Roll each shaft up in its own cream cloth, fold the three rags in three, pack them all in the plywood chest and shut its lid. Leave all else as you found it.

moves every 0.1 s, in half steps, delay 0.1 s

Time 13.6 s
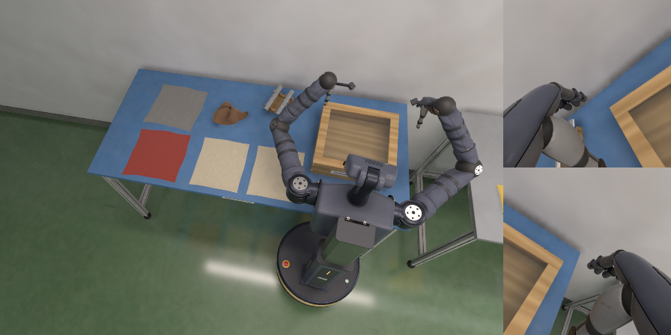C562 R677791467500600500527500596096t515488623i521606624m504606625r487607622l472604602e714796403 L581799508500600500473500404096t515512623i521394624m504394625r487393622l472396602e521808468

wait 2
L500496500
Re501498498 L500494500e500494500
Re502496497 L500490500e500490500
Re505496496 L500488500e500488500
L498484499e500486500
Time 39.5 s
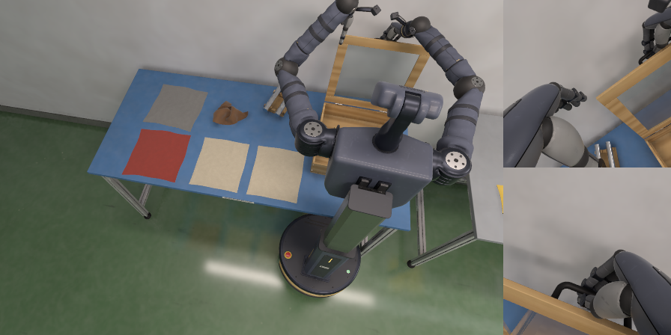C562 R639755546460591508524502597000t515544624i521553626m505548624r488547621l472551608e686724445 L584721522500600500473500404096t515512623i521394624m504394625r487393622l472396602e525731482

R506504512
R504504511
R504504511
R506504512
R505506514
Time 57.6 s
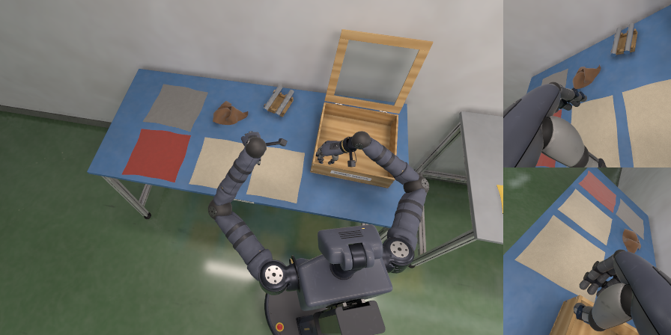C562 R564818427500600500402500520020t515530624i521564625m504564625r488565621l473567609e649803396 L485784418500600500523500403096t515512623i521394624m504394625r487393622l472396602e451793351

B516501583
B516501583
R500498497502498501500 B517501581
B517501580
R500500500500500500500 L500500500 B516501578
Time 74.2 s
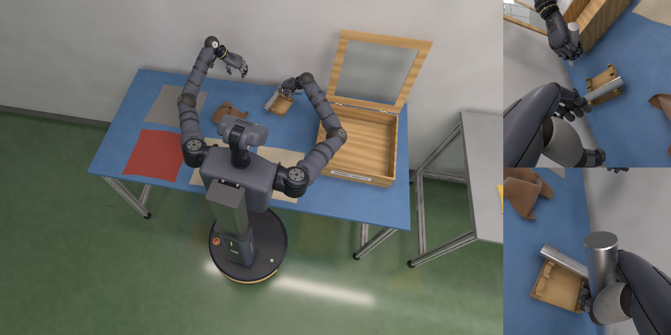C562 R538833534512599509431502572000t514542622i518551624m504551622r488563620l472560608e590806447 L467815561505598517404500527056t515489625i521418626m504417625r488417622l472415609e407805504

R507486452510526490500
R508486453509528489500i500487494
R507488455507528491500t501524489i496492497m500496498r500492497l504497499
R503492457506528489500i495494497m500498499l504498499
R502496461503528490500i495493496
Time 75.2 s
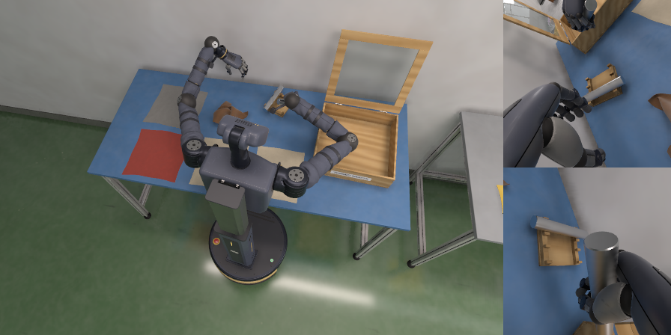C562 R541831512535593507478501598000t515543622i522550624m504550622r488563620l473562608e595803441 L467816561505598517404500527056t515489625i521418626m504417625r488417622l472415609e407805504

R500500467500528487500i498488495l504498499
R500500467501530488500i499487494e485486519
R499502466501530488500l502497499e485484519
R499502466500528487500i497488495l502498499e484476521
R499502466500528487500i496490496e484468521
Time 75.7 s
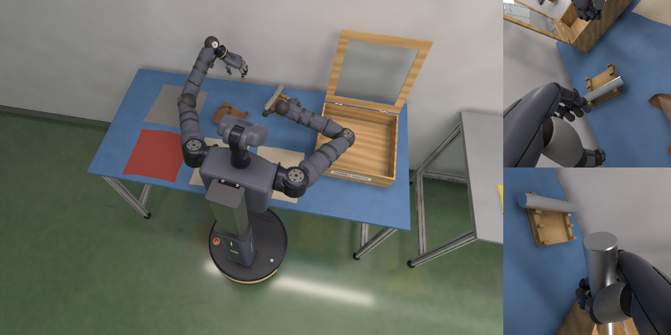C562 R542832502545589497506500600000t515543622i524549623m504550622r488563620l474563608e591799446 L467815561505598517404500527056t515489625i521418626m504417625r488417622l472415609e407805504

R501500473500522490500t503524489l502497499e486474515 Le497498500
Ri498487494e494484508
R500498497498504499500i499486493r500494498l501498500
Ri499485493
Rt504525488l501497500
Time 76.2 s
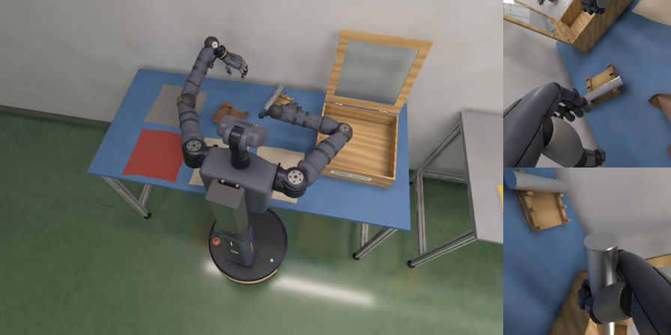C562 R543833498549586491519500598000t514543622i521550624m504550622r488562620l474563608e589796448 L467816561505598517404500527056t515489625i521418626m504417625r488417622l472415609e407805504

Ri497489495m500497499r500493497 L517508498499502502500
Ri494492497l501496499 L545522497499508502500
Ri494492496l501495499 L569532496497512500500
Ri497488494r501494498 L576536496496512502500
Ri499485492 L576536496496512502500
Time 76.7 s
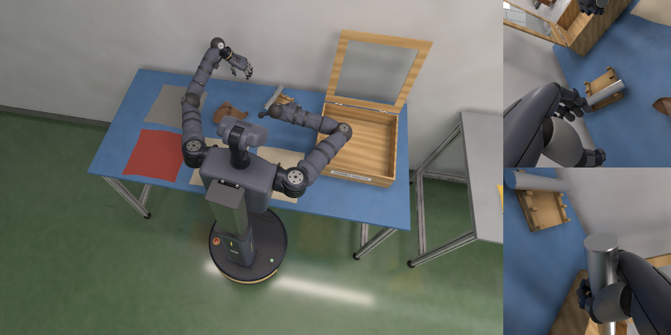C562 R543833498549586491519500598000t514543622i520551625m504549622r487562620l473562609e589796448 L478821560505599514406500533056t515489625i521418626m504417625r488417622l472415609e417806506

Ri498485493 L575534495499512502500
Ri497488494 L572536495499512502500
Ri498487494 L574534496497512500500
Rl502495499 L575536495497512500500
L573538494497514500500
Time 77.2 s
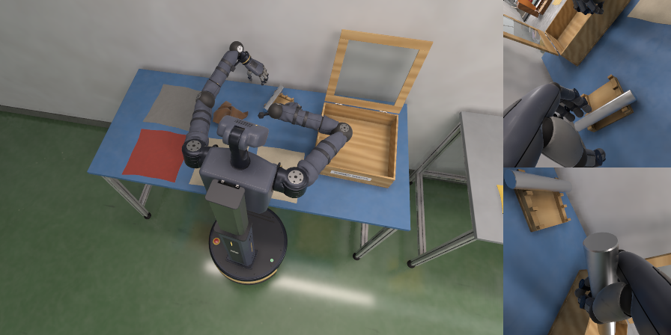C562 R543833498549586491519500598000t514543622i520550624m504549622r488561620l473562609e589796448 L499831560505599511410500544056t515489625i521418626m504417625r488417622l472415609e437804506

Rt506525489i501485493 L566546493499510502500
Rt506525488l502496499 L557554491500506500500
L547564491
Rm501497498 L537570491
Rl502495499 L526556492
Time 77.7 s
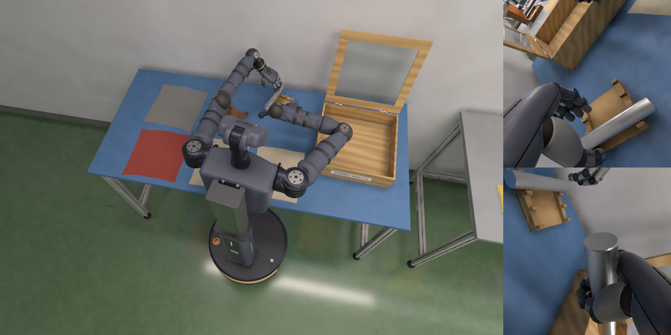C562 R543833498549586491519500598000t515543622i522550624m504549622r488561620l473562609e589796448 L515846558505599509413500550056t515489625i521418626m504417625r488417622l472415609e454804502

Rt504524489 L512526497
hold
L498496499
hold
hold
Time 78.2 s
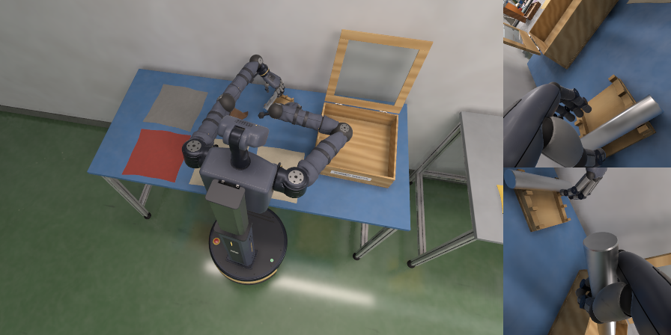C562 R543833498549586491519500598000t515543622i522550624m505549622r488561620l473562609e589796448 L517851557505599509413500550056t515489625i521418626m504417625r488417622l472415609e456805501

Lt500501500i500498500
Lt500506501i501492501m500497501r500507499l500502500
Lt500514500i502484500m501489501r501527488l502518499
Lt500519499i502483500m502481501r502538469l505538485
Lt501517498i502485498m502480499r502534454l506544460
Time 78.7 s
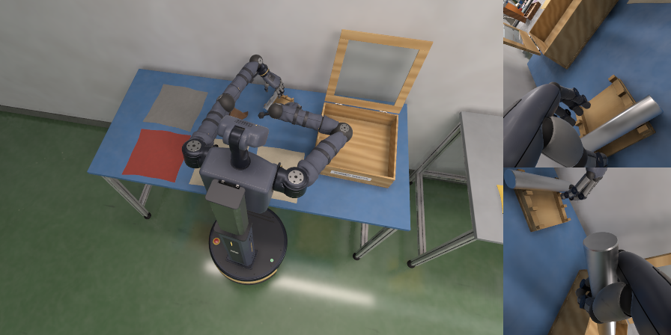C562 R543833498549586491519500598000t515543622i522550624m505549622r488561620l473562609e589796448 L517851557505599509413500550082t515501625i523403626m505407627r488444609l474435607e456805501

Lt501511498i501491498r502516458l504526454
Ll501507470
Ri497485493 Ll500498487
Rl503495498
L500504500t500492501i500511501m500509500r500500499l501500497
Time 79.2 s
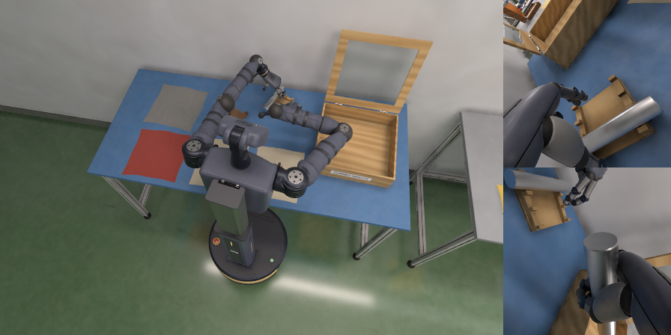C562 R543833498549586491519500598000t515543622i522550624m505549622r488561620l473561609e589796448 L517851557505599509413500550096t515512623i524394624m506394625r490460567l478461561e456805501

L500514500t500489501i500515501m500512500
Rl502496499 L500520500499500502500t499488501i500514500m500512500l500500499
L500522500t499488500i500511500m500512500
L500516500t500489500i500505500m500511500
Rt505525488 Lt500494500i500505500m500505500
